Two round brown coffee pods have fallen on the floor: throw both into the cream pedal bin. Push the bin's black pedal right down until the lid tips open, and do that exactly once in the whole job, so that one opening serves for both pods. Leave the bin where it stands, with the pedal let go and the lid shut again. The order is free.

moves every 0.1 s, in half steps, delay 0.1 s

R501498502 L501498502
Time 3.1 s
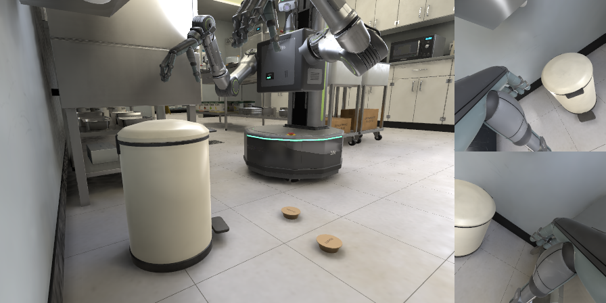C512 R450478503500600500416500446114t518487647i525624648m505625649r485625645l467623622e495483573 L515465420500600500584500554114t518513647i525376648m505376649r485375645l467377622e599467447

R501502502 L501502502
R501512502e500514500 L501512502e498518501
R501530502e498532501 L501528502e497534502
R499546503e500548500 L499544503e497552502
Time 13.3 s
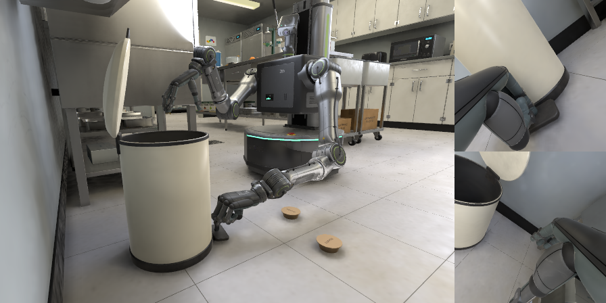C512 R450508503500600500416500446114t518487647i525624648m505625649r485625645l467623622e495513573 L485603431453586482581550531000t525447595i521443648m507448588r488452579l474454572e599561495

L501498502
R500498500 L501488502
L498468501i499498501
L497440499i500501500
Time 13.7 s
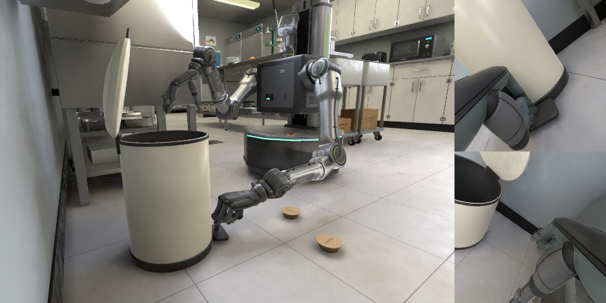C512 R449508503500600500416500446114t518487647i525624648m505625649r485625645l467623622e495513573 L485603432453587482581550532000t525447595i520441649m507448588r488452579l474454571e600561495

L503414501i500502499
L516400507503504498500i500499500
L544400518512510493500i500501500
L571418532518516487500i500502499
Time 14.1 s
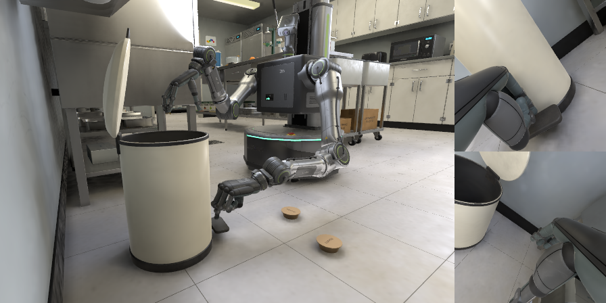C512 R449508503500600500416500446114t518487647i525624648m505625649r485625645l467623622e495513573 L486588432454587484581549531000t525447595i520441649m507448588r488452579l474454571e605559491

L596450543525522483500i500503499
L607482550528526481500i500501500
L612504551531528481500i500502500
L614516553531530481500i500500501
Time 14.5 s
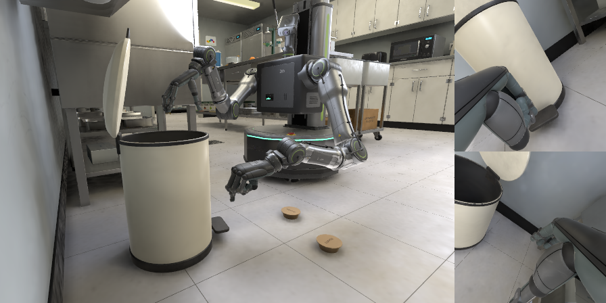C512 R449508503500600500416500446114t518487647i525624648m505625649r485625645l467623622e495513573 L503581441462592501589536527000t525447595i520443648m507448588r488452579l474454571e622553484

R501498502 L614524550529530483500
L614528550529530483500
L613532549529528483500
L613532549529528483500
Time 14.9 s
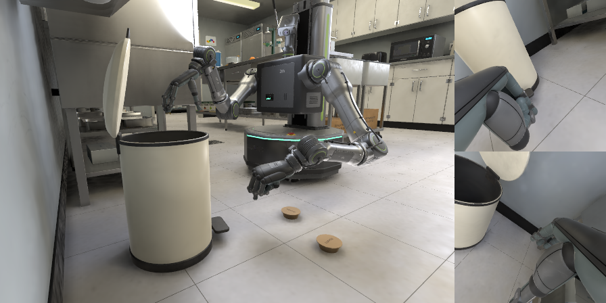C512 R450508503500600500416500446114t518487647i525624648m505625649r485625645l467623622e495513573 L523585451474594522596523516000t525447595i521443648m507448588r488452579l474454571e636548482

L613532549529528483500
L609532546526526482500
L599528541525524483500
L583524534521520488500
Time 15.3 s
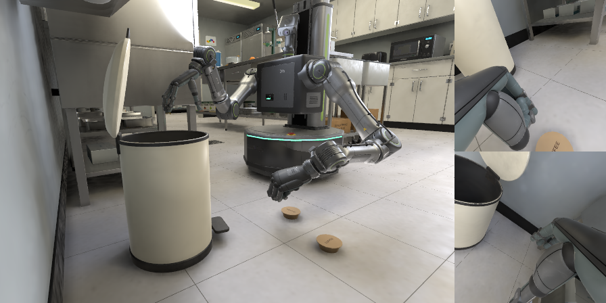C512 R450508503500600500416500446114t518487647i525624648m505625649r485625645l467623622e495513573 L543591460489591540599511503000t525447595i521443648m507448588r488452579l474454571e646545482

L568518527517516490500
L549512520512512493500
L528506511
hold
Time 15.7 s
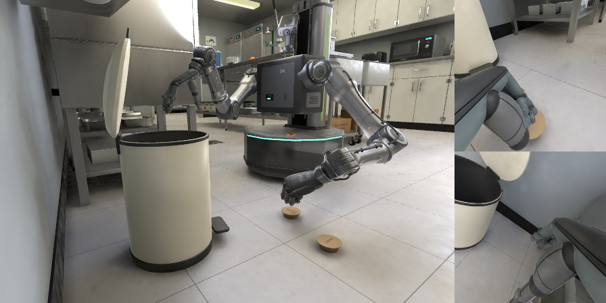C512 R450508503500600500416500446114t518487647i525624648m505625649r485625645l467623622e495513573 L555594465498587549600506495000t525447595i521443648m507448588r488452579l474454571e650544482

L503498501
L500498500502500499500
hold
hold
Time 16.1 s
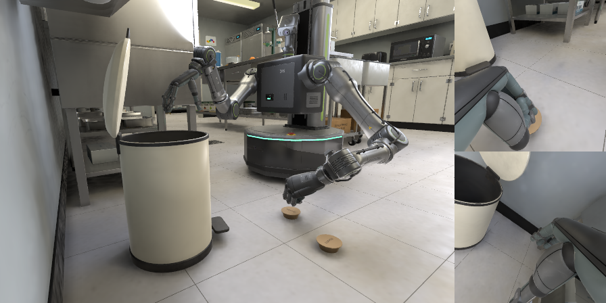C512 R450508503500600500416500446114t518487647i525624648m505625649r485625645l467623622e495513573 L556594465499587550600505494000t525447595i521443648m507448588r488452579l474454571e649544482

Lt500500502i500498501
Lt499501516i499485504m500499510
Lt496516542i500465506m499491533
Lt494548549i504448502m499460554
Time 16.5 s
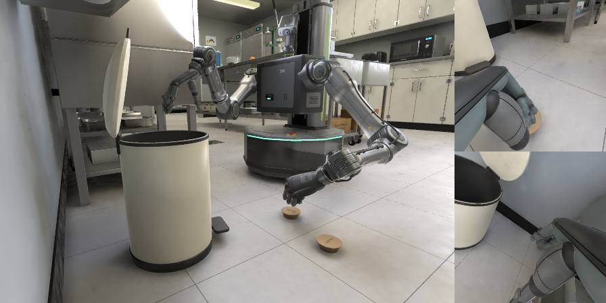C512 R450508503500600500416500446114t518487647i525624648m505625649r485625645l467623622e495513573 L556595465499586550600505494000t525447606i520433651m507449595r488452579l474454571e649544482

Lt494561532i506456498m501431546l501499499
Lt497542510i505473496m501439523
Lt499521498i504485496m501468504
Lt500508498m501490499
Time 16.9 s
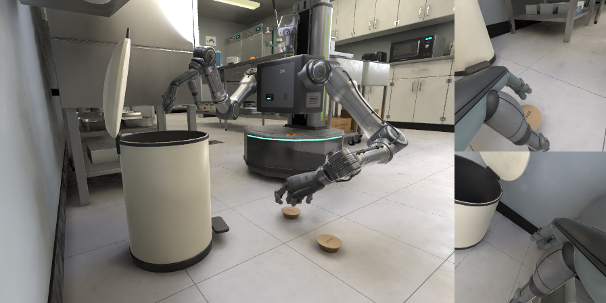C512 R450508503500600500416500446114t518487647i525624648m505625649r485625645l467623622e495513573 L556595465499586550600505494106t518506649i526384651m507380649r488452579l474453571e649544482

Lm500497500
Li501494498
hold
hold
L490514492t500493501i501501500m500503500
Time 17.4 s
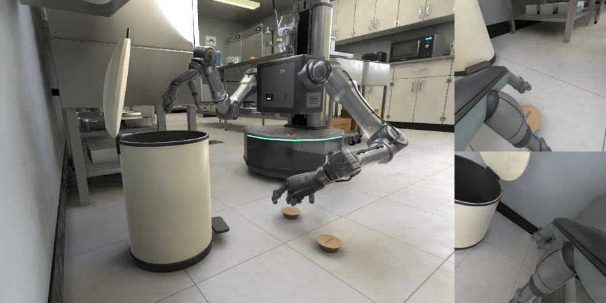C512 R450508503500600500416500446114t518487647i525624648m505625649r485625645l467623622e495513573 L556595465499586550600505494114t518512647i528379650m507375649r488452579l475453571e649544482

L481532484t500491501i501505500m500507500
L479546485i500507499m500510500
L488548491t499495500i500504498m500510500
L495540496t499495500m500505500
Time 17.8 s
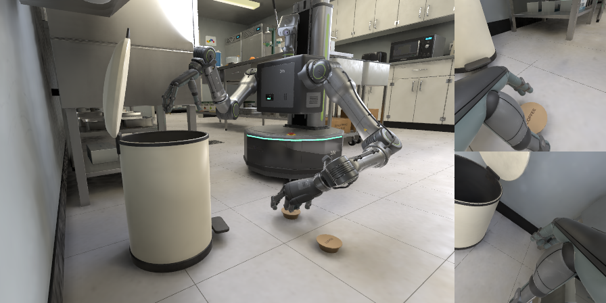C512 R450508503500600500416500446114t518487647i525624648m505625649r485625645l467623622e495513573 L553602463499586551600505494098t518503648i528389650m507386649r488452579l475453571e643547483

L499530498t500495500i500499499m500505500
L500516500t500496500i500502500m500504500
Lt500496500m500502500r500500499
Lt500499500i500501500m500501500
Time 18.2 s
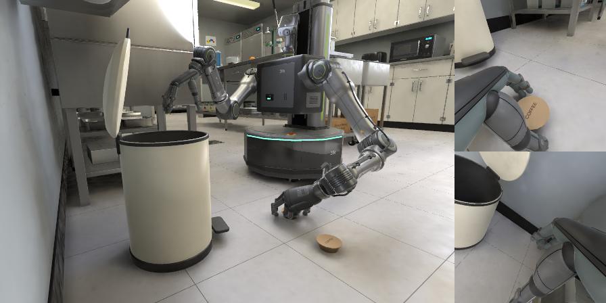C512 R450508503500600500416500446114t518487647i525624648m505625649r485625645l467623622e495513573 L553606462499586551600505494090t518498648i528390649m507390649r488452579l475453571e641549484

Lt500498500m500501500
Lt500494500i500502500m500504500r500500499l500500499
Lt500490501i500505501m500506500r500500496l501500497
Lt500489500i500506500m500507499
Lt500491500i500506500m500507500r500500496l501499497
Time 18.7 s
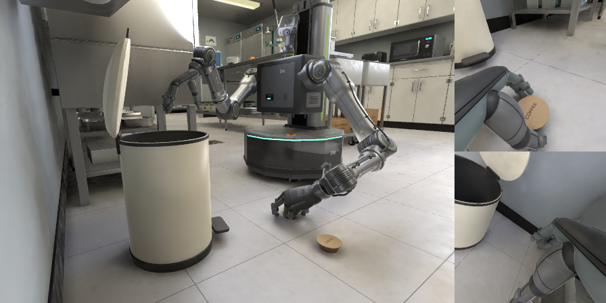C512 R450508503500600500416500446114t518487647i525624648m505625649r485625645l467623622e495513573 L553606462499586550600505494076t518489649i528395650m507395649r488452575l475453568e641549484

Lt500492500i500505500m500506500r500500497l501499497
Lt500492499i500506500m500507500r500500497
Lt500493499i500506499m500507499r500499497l500500497
Lt500493499i500506499m500508499r500499497
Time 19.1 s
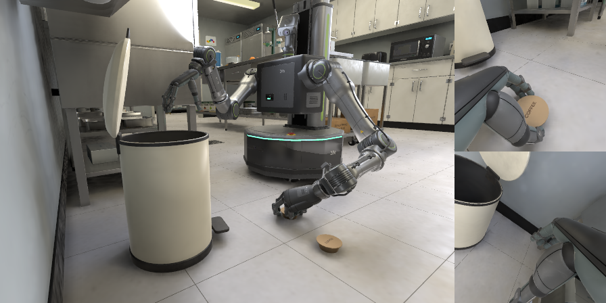C512 R450508503500600500416500446114t518487647i525624648m505625649r485625645l467623622e495513573 L553606462499586550600505494061t518480648i528402650m508401649r489452572l475452565e641549484

Lt500493500i500507500m500507500r500499497l500500497
L500498500t500493499i500506500m500507500r499499497l500499498
Lt501492499i500506500l500499498
L500492500t501491499m500506500r499499498l500499499
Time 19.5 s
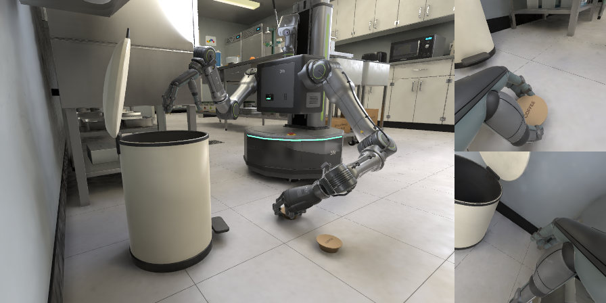C512 R450508503500600500416500446114t518487647i525624648m505625649r485625645l467623622e495513573 L553606462499586550600505494055t518478648i528405649m508405649r488451568l474451561e641549484

L501472502i499506500r500498499l500499499
L500446500i499506499
L493420497
L483402491500498500500
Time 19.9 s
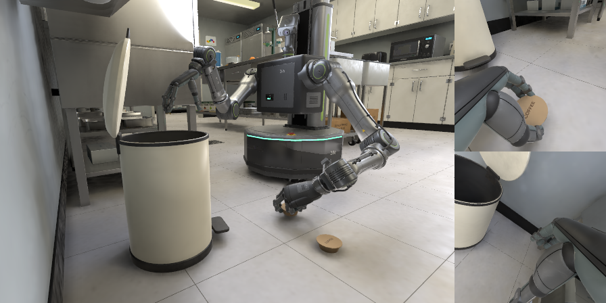C512 R450508503500600500416500446114t518487647i525624648m505625649r485625645l467623622e495513573 L553598462499587550600505494055t518479648i528406649m508406649r488449567l474450561e644546482

L468392486
L456388482503496501500
L447388478503496501500
L443390476503494501500
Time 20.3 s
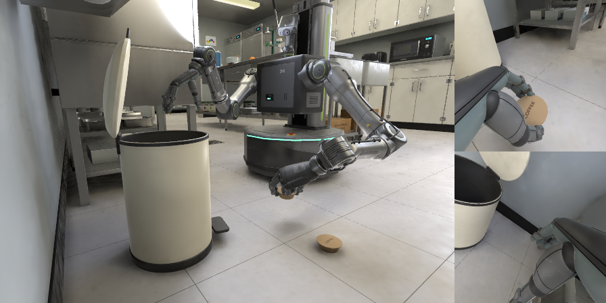C512 R450508503500600500416500446114t518487647i525624648m505625649r485625645l467623622e495513573 L546580459498586551600505496055t518479648i528406649m508407649r488449567l474450561e642539474

L438392474501494502500
L434396472500494500500
L431398471502494499500
L430398469502492499500
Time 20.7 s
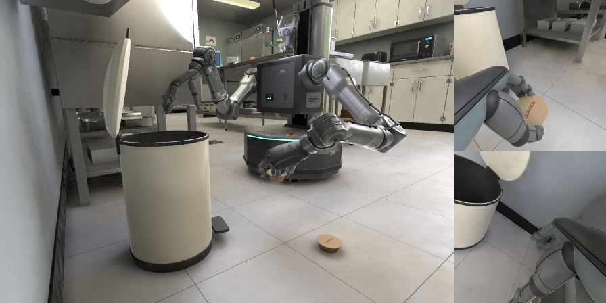C512 R450508503500600500416500446114t518487647i525624648m505625649r485625645l467623622e495513573 L534561454496586551600505500055t518479648i528406649m508407649r488449567l474450561e633532466

L430398469501492502500
L429400470501492502500
L426402470501492502500t502489499m499505499
L426402470500492500500
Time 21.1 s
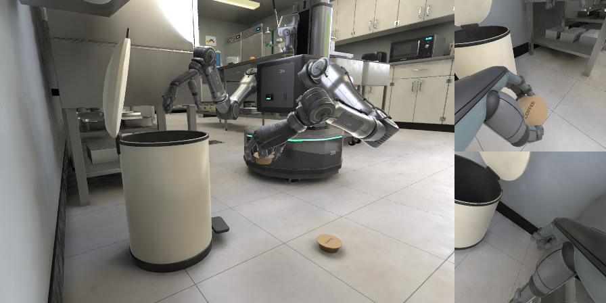C512 R450508503500600500416500446114t518487647i525624648m505625649r485625645l467623622e495513573 L521544449493585552600505505054t518479648i528406649m508407649r488449567l474450561e620526459

L425404468500492500500
L423404469500492500500
L420406468500490500500
L419410467500490500500t500490498
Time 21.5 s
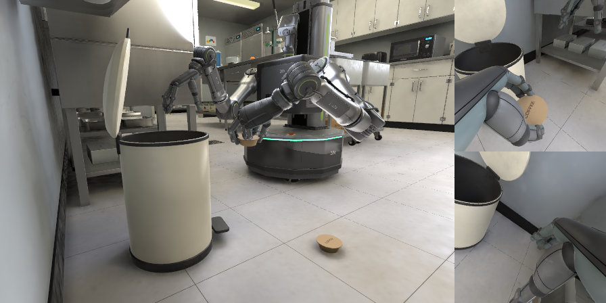C512 R450508503500600500416500446114t518487647i525624648m505625649r485625645l467623622e495513573 L508527443491585552599504510054t519478648i528406649m507407649r488449567l474450561e604518455

L417414466498490501500
L413418464498490501500
L407424462497488499500
L402436461495486499500
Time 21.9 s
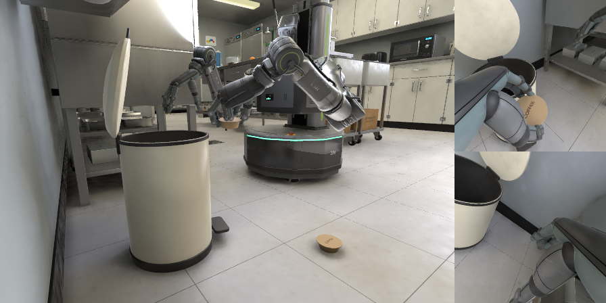C512 R450508503500600500416500446114t518487647i525624648m505625649r485625645l467623622e495513573 L492513436488585552599504516054t519478648i528406649m507407649r488449567l474450561e585508453

L395452458493486497500
L392470455492484498500
L387486456491484496500
L390500456489484497500
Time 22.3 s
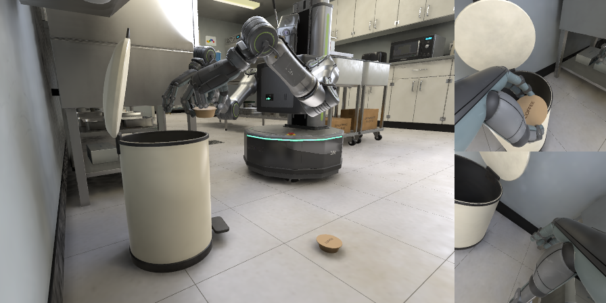C512 R450508503500600500416500446114t518487647i525624648m505625649r485625645l467623622e495513573 L473507428485586549597503524054t519478648i528406649m507407649r488449567l474450561e565495456

L401506459489484497500
L417510463487484498500
L434510472489486497500
L452510482490490499500
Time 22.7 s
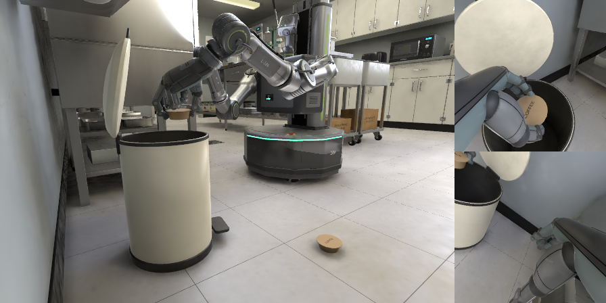C512 R450508503500600500416500446114t518487647i525624648m505625649r485625645l467623622e495513573 L457509421484589543595502532054t519478648i528406649m507407649r488449567l474450561e549481462

L473506490t499490499m501505499
hold
hold
hold
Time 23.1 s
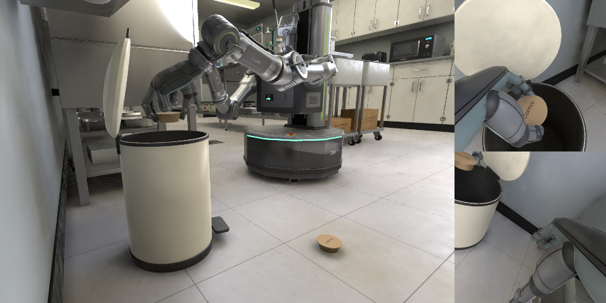C512 R450508503500600500416500446114t518487647i525624648m505625649r485625645l467623622e495513573 L454510420483590541594503534054t518478648i528406649m508407649r488449567l474450561e546478463

hold
hold
hold
L503498505
hold
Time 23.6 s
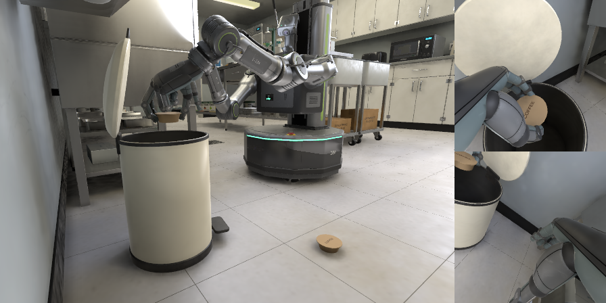C512 R450508503500600500416500446114t518487647i525624648m505625649r485625645l467623622e495513573 L454510420482590540594503534054t518478648i528406649m508407649r488449567l474450561e546478463

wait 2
Lt501491499i499504500
Lt501496499i500502500m500502499
Lt500501500i500499500m500499500
hold
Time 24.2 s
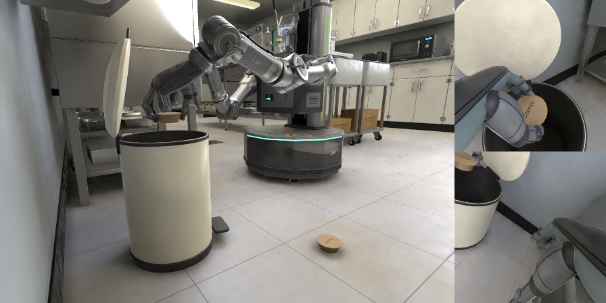C512 R450508503500600500416500446114t518487647i525624648m505625649r485625645l467623622e495513573 L454510420482590540594503534055t518479648i528406649m508406649r488449567l474450561e547479463

Li500499500m500499500
Lt500501500i500499500m500499500
Lt500502500i500498500m500498500
Lt500506500i500495500m500495500r500501502l500501502
